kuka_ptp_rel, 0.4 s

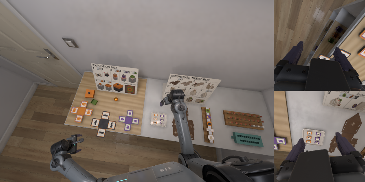R joints -12 -1 7 111 2 -99 -10, 359 -293 202, 0 0 -100, 0 -100 0, 94. L joints -14 -11 54 102 -40 -82 73, 210 455 115, 0 0 -100, 100 -4 0, 94. Torso joints 762. Base. Camera 215 -11 989, 35 -7 -93, -20 -98 0

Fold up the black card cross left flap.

L: PTP_REL {A1 -3.30, A2 2.39, A3 -3.90, A4 -0.44, A5 1.83, A6 7.54, A7 1.18}
